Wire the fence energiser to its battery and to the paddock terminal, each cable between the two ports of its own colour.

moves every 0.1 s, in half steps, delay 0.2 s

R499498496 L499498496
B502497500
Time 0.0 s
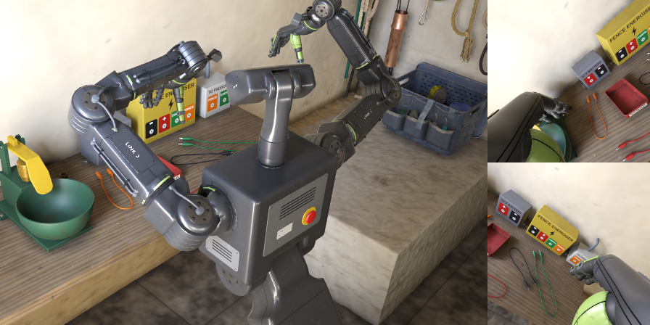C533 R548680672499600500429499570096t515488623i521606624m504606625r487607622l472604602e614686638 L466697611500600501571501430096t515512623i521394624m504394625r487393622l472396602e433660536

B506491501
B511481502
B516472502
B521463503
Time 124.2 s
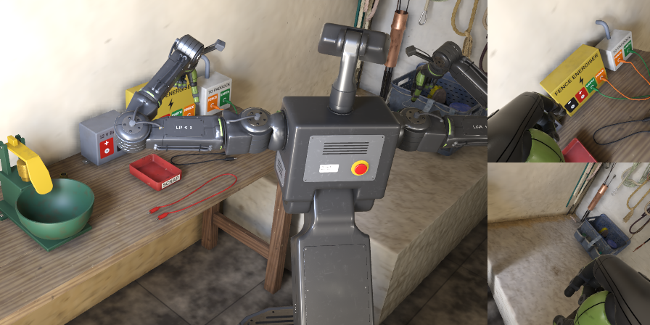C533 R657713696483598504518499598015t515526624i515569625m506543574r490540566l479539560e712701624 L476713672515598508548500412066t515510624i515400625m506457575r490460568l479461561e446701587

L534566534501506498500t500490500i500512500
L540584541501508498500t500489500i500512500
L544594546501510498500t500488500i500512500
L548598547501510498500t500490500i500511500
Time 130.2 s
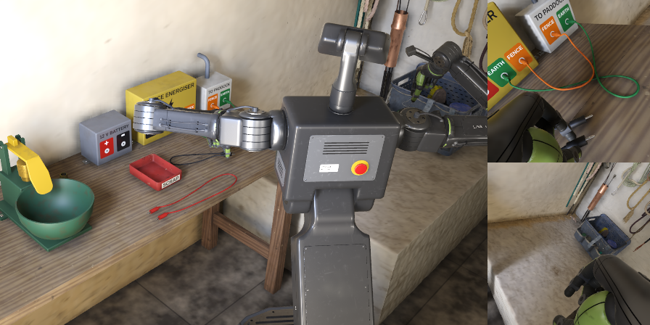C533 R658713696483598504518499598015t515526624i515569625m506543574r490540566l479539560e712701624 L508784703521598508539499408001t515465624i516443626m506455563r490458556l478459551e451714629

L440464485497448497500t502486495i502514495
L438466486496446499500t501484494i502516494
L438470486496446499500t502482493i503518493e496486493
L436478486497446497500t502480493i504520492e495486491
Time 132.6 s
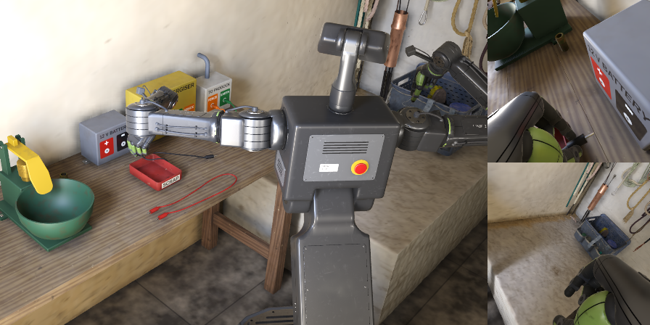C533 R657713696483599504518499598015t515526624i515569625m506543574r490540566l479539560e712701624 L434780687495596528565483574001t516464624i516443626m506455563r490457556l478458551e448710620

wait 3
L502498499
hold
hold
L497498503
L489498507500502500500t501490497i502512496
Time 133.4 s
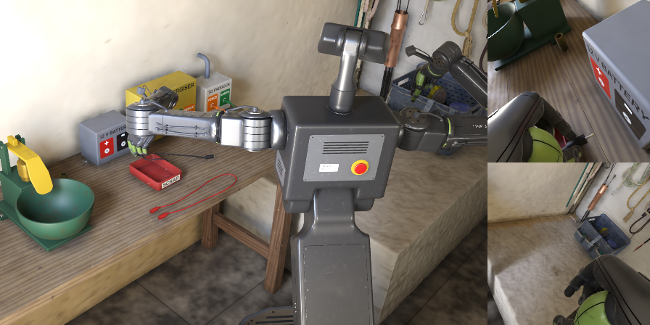C533 R657713696483599504518499598015t515526624i515569625m506543574r490540566l479539560e712701624 L434780687494596528565483574001t515464624i516443626m506455563r490457556l478458551e448710620

L481496515i502511496
L477496521499504498500
L475498523
L477498521500502500500
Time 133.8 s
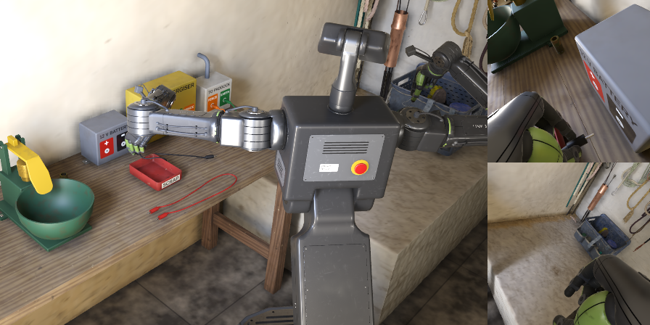C533 R657713696483598504518499598015t515526624i515569625m506543574r490540566l479539560e712701624 L431779689495596527566483573001t516465624i516443626m506455563r490457556l478458551e448711621

L485498514t501491497
L491498507
L496498501
hold
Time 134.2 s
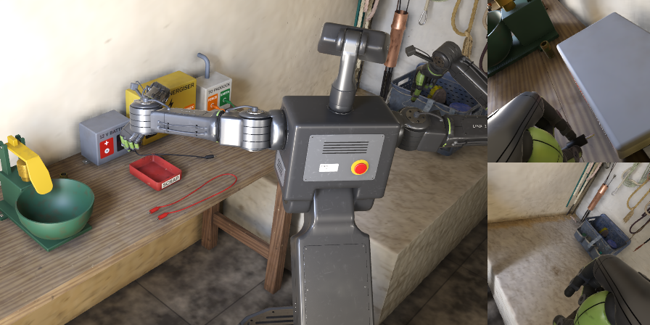C533 R657713696483599504518499598015t515526624i515569625m506543574r490540566l479539560e712701624 L427779694496596527567482572001t516465624i516443626m506455563r490457556l478458551e450711625

hold
L500498500
L498498501
L497498503
L493498504
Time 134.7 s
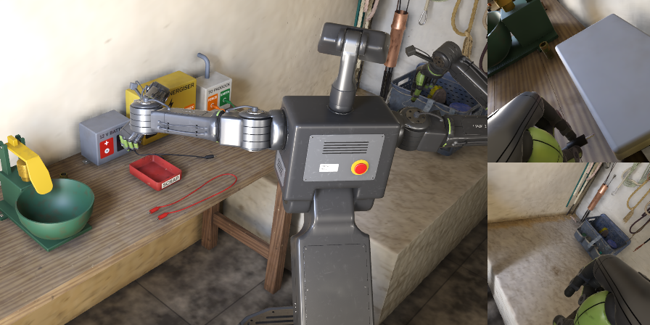C533 R657713696483599504518499598015t515526624i515569625m506543574r490540566l479539560e712701624 L427779694496596527567483572001t516465624i516443626m506455563r490457556l478458551e450711625

L493496506
L493496506
L493498506
L493498506
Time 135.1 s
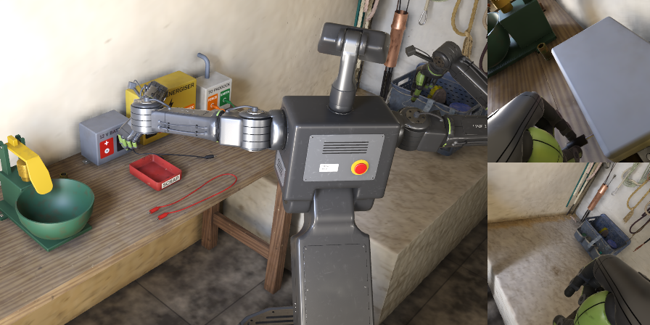C533 R657713696483599504518499598015t515526624i515569625m506543574r490540566l479539560e712701624 L425779695496596527567482572001t516465624i516443626m506455563r490457556l478458551e450712627

hold
L499498502
hold
hold
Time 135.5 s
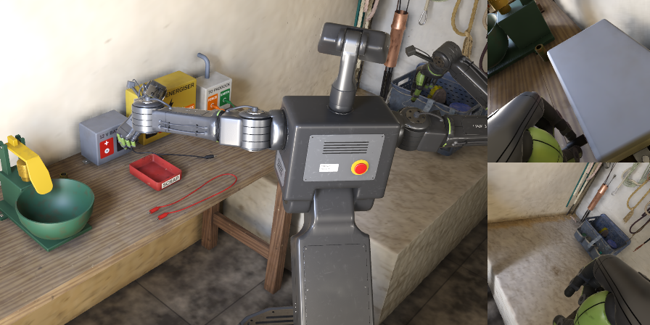C533 R657713696483599504518499598015t515526624i515569625m506543574r490540566l479539560e712701624 L424779696496596527567483572001t516465624i516443626m506455563r490457556l478458551e451712628

Lt501488497i502512496
Lt501487496i502513495
Lt502484495i503516494
Lt502483494i503518493
L498498501t502482494i503519493
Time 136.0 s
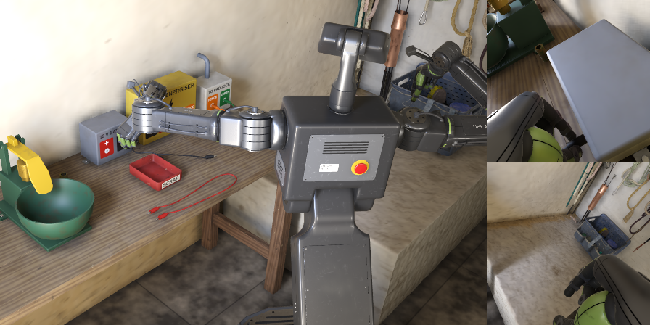C533 R657713696483598504518499598015t515526624i515569625m506543574r490540566l479539560e712701624 L424779696496596527567483572001t515465624i516443626m506455563r490457556l478458551e451712628

hold
hold
hold
hold
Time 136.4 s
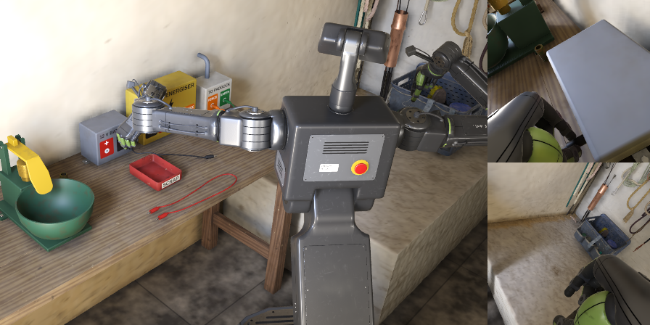C533 R657713696483598504518499598015t515526624i515569625m506543574r490540566l479539560e712701624 L424779696496596527567483572000t515464624i516443626m506455563r490457556l478458551e451712628

L496498501
L495500504
L495500505
L495500505
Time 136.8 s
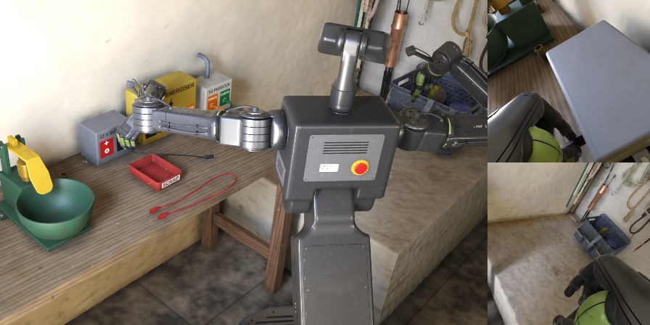C533 R657713696483598504518499598015t515526624i515569625m506543574r490540566l479539560e712701624 L424779696496596527567483572000t515464624i516443626m506455563r490457556l478458551e451712628

hold
hold
L500498500t503487496i503515495
L502498499t501496499i501505499
L505500496500496500500t500501500i500499500
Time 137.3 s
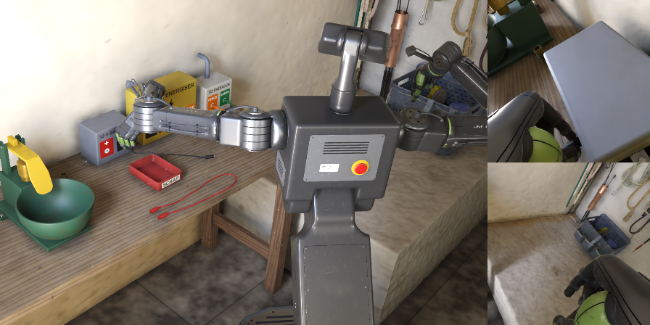C533 R658713696483598504518499598015t515526624i515569625m506543574r490540566l479539560e712701624 L423779697496596527567483572000t515464624i516443626m506455563r490457556l478458551e451712629

L510502491501492502500t499503500i499497500
L517506485503488503500t499505499i499496499
L518506483504486505500t499506500i499494499m500501505r500501504l500501501
L517504485503486503500t500505500i500496499m500501504r500501503l501502505
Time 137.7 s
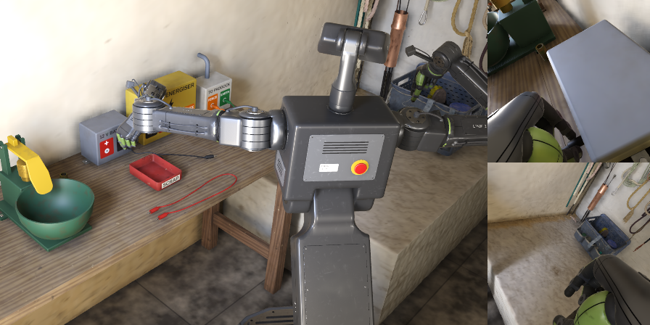C533 R657713696483599504518499598015t515526624i515569625m506543574r490540566l479539560e712701624 L424780696494596527565483574003t515466624i516440627m506455563r490457556l478458551e451712629

L512502491502490501500t501501501i500499500m500501507r500502507l500501504
L507500494m500500504r500501504l500501503
L503500497500498500500m500499504l500500502
Lt500499500m500500502r500500502
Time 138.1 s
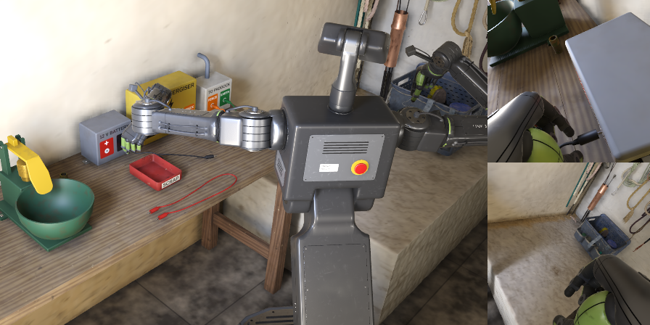C533 R657713696483598504518499598015t515526624i515569625m506543574r490540566l479539560e712701624 L427781694489595529558482579010t515471624i515436626m506456568r490459560l478460555e451713627

Lm500500502r500500502l501500502
Lt500493500i501506500m500500503r500500503l501501503
Lm500500503
Lt500494500i501507500
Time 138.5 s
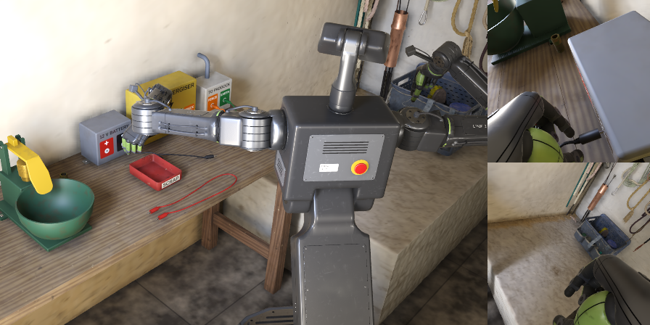C533 R657713696483599504518499598015t515526624i515569625m506543574r490540566l479539560e712701624 L428781694489595529557483580009t515470625i515437626m506456572r490459564l478460557e451713627

Lt500494499i501507499
Lt499494499i500507499
Lt500499499i501506499
Li501506499
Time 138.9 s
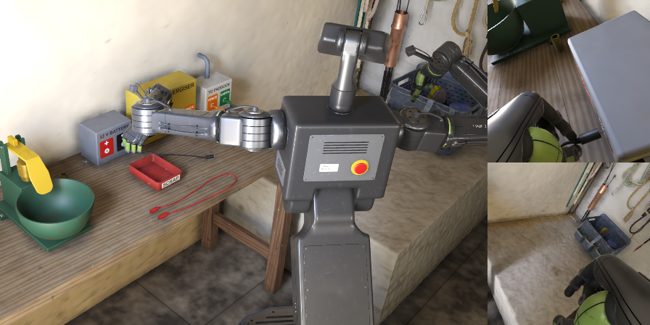C533 R657713696483599504518499598015t515526624i515569625m506543574r490540566l479539560e712701624 L428781694489595529557483580000t515463625i517444626m506456574r490459566l479461559e451713627

Li501507498
hold
L500500500t501492498i501508498m500500499
Lt502479493i504519492m500500497r500500498l500499498
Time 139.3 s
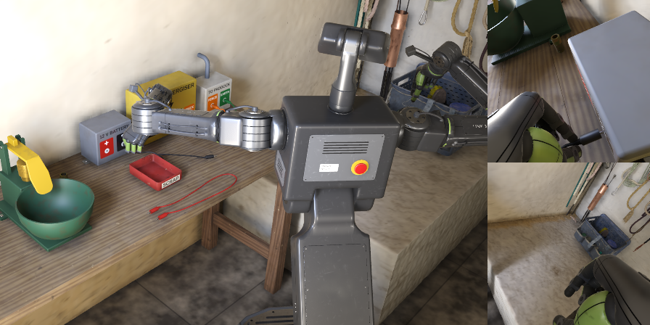C533 R657713696483599504518499598015t515526624i515569625m506543574r490540566l479539560e712701624 L428781693489595529557483580000t515464625i517447626m506456575r490459566l479461559e451713627

Lt503468486i506530484r500500497l501500497
Lt504466483i507533481m500500497l501500497
L496498501m500500497r500500497l501500497
L495496505m500500497r500500497e501494504
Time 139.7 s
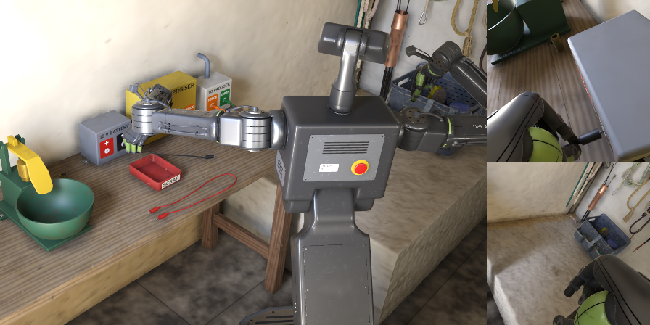C533 R657713696483598504518499598015t515526624i515569625m506543574r490540566l479539560e712701624 L428781693489595529558483580000t515461624i517449625m506456572r490459564l479461558e451713627

L492496510t506471485m500500497l500500498e503492510
L489496513m500500497r500500497l500500498
L490496515t508470485m500500497l500499498
L489494520m500500497r500499497l500499498
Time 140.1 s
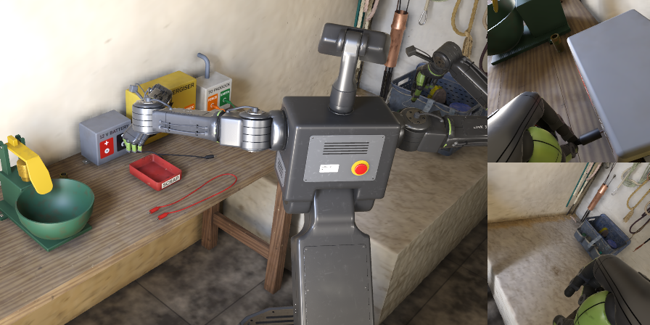C533 R658713696483598504518499598015t515526624i515569625m506543574r490540566l479539560e712701624 L428781694490595528558483580000t511459623i517451625m507456568r490460561l479461555e451712628

L485496523m500500497
L486496525i507532481l500499499
L484496525m500499498r499499499l500499499
L485494527t512475487
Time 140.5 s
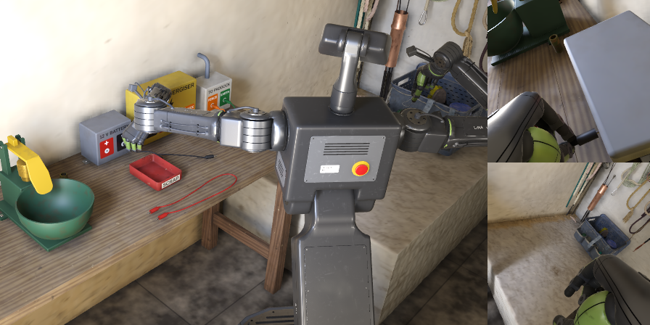C533 R658713696483598504518499598015t515526624i515569625m506543574r490540566l479539560e712701625 L427781695490596527557483580000t508456622i517449625m507456565r490459557l479460552e452713630

L483494529r500499499l500499499
L482492532t513478489r500499499
L484492531
L488490532
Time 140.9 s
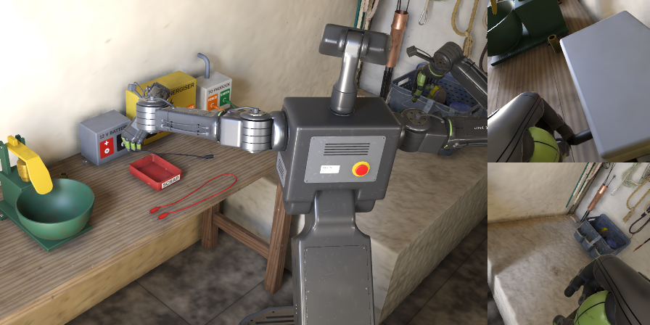C533 R658713696483598504517499598015t515526624i515569625m506543574r490540566l479539560e712701625 L426782696490596527557484581000t505451620i517448626m507455563r490458557l478459551e453713632

hold
hold
hold
hold
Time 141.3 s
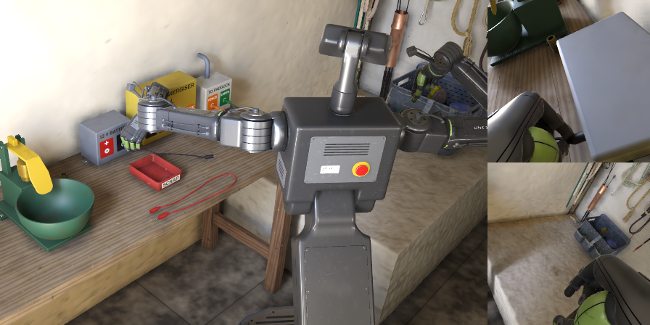C533 R658713695483598504517499598015t515526624i515569625m506543574r490540566l479539560e712701625 L425782697490596526556484581000t504450619i516447626m506455563r490457556l478458551e453714633

L492490523t514482491i507533482l500500501
L495492518504502501500t513495498i504519491m500500502r500501502l500500502
L502488508t509514504i500496498m500501507r500502506l501503504
L510482497500502500500t509523505i499486499r500502509l501503507
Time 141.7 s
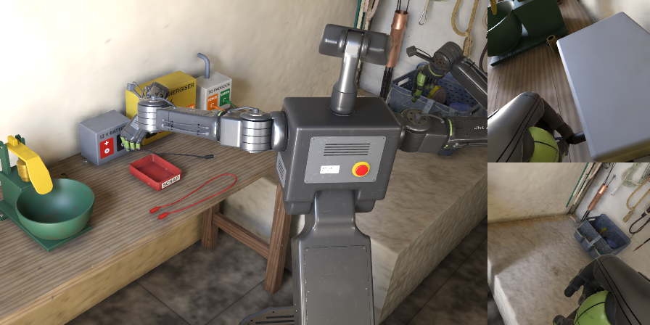C533 R658713696483598504518499598015t515526624i515569625m506543574r490540566l479539560e712701625 L425782697489596526556484581000t504450619i516447626m506455563r490457556l478458551e453714633

L518472491498508501500t511525505i499485499l500501504
L527468484498514501500t506515502i499488499m500500502r500500504l500500502
L536470488498528501500t502505501m500500502l500500502
L540474495498540501500i500500501m500500502r500500501
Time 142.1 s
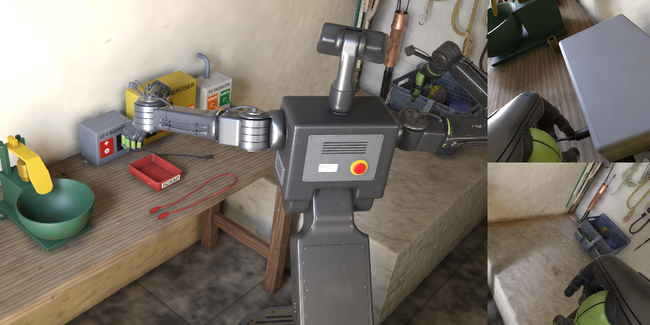C533 R657713697483599504518499598015t515526624i515569625m506543574r490540566l479539560e712701624 L427779697490596527558484580010t513470623i515435625m507456569r490460564l478461557e451712631

L544478502496548501500i500503501m500500502
L547482506497552503500t500499500m500500502l501500501
L550486507499554502500
L551486505499556502500i500501500m500500502e491484475
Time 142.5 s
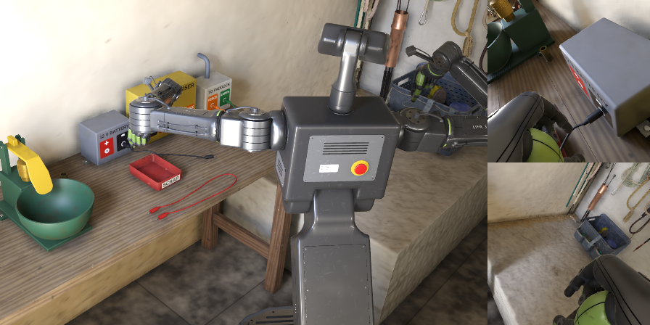C533 R657713696483598504518499598015t515526624i515569625m506543574r490540566l479539560e712701624 L436774695496596527578486561017t515475624i515430625m507456572r490460566l478461559e449710624

L551488505499556502500
L549492505499554502500
L549496505499554502500
L549496505499556504500
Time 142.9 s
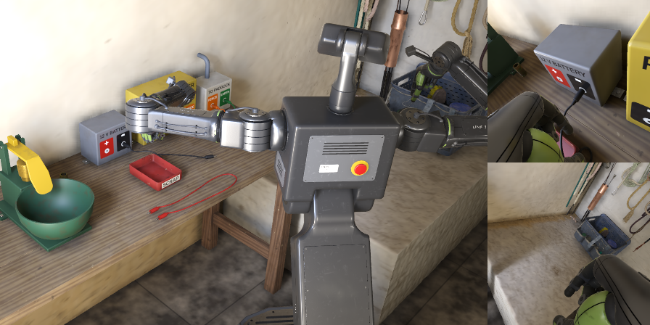C533 R657713696483599504518499598015t515526624i515569625m506543574r490540566l479539560e712701625 L447771697504597525596489525016t515474624i515432625m507456574r490460566l479461559e447707619

L549498505501556504500
L549500505501554502500
L550502507501554502500
L550502507503554503500
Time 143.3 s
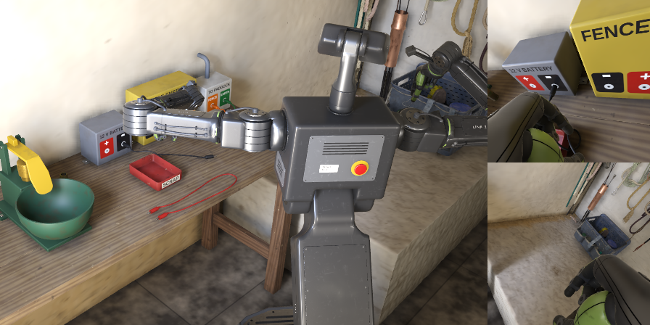C533 R657713696483598504518499598015t515526624i515569625m506543574r490540566l479539560e712701625 L458771698511597521598493484016t515474624i515432625m507456574r490460566l479461559e446707615

L549504505503554503500
L549506505502556501500
L550510507502556501500
L550510507503554503500
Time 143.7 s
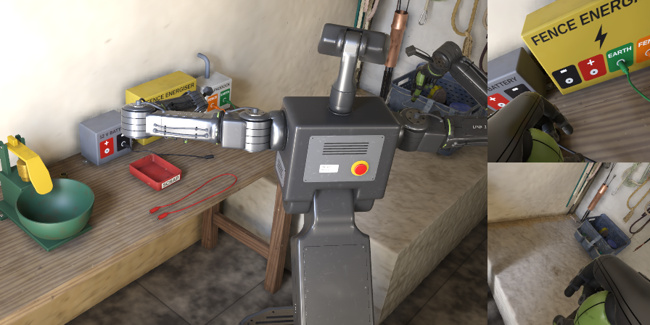C533 R657713696483598504518499598015t515526624i515569625m506543574r490540566l479539560e712701625 L469771699516597517584496446016t515474624i515432625m507456574r490460566l479461559e446707612

L550512507503552503500e501498504
L547514506504550501500e501498504
L539518506504540499500e502502508
L530524504502530499500
